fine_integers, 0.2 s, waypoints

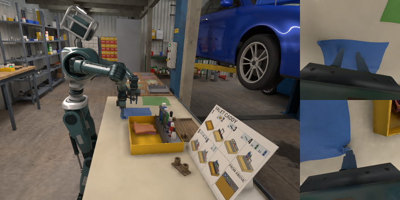R 332 -160 39, 1 0 -100, 0 -100 0, 0. L 434 61 61, 0 0 -100, 98 -21 0, 36. Base. Camera 306 -1448 588, 17 93 -31, 99 -16 4
33182,-15971,3905,31387,60,101,0,43364,6077,6075,24419,19762,-42,3596,0,0,0

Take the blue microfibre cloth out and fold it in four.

33067,-16043,2705,31388,69,8,0,44170,5559,3975,22842,21664,-123,3596,-2,19,1
